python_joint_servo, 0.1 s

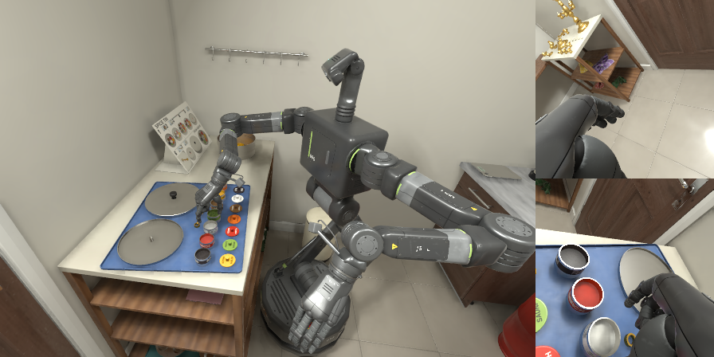R joints 81 33 -90 107 46 -70 67, 495 -61 91, 0 0 -100, 97 25 0, 46, tips 15 5 124, 15 88 125, 6 44 74, -10 40 66, -21 39 60. L joints 83 97 -82 124 62 -65 53, 378 453 167, 0 0 -100, -94 -34 0, 96, tips 15 12 123, 21 -106 124, 4 -106 125, -13 -107 122, -28 -104 102. Torso joints 329. Base. Camera 620 681 747, -37 -75 -55, -91 41 5
right.servo_j([1.406, 0.583, -1.578, 1.868, 0.807, -1.215, 1.164])
right.gripper.move(0.046)
right.move_thumb(0.015, 0.005, 0.124)
right.move_index(0.015, 0.088, 0.125)
right.move_middle(0.006, 0.044, 0.074)
right.move_ring(-0.010, 0.040, 0.066)
right.move_little(-0.021, 0.039, 0.060)
left.servo_j([1.446, 1.693, -1.426, 2.164, 1.084, -1.137, 0.933])
left.gripper.move(0.096)
left.move_thumb(0.015, 0.012, 0.123)
left.move_index(0.021, -0.106, 0.124)
left.move_middle(0.004, -0.106, 0.125)
left.move_ring(-0.013, -0.107, 0.122)
left.move_little(-0.028, -0.104, 0.102)
torso.move(0.329)
base.move(0.000, 0.000, 0.000)

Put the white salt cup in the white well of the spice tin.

right.servo_j([1.384, 0.581, -1.586, 1.861, 0.779, -1.199, 1.172])
right.gripper.move(0.045)
right.move_middle(0.006, 0.044, 0.075)
right.move_little(-0.021, 0.039, 0.059)
left.servo_j([1.444, 1.692, -1.428, 2.163, 1.082, -1.135, 0.933])
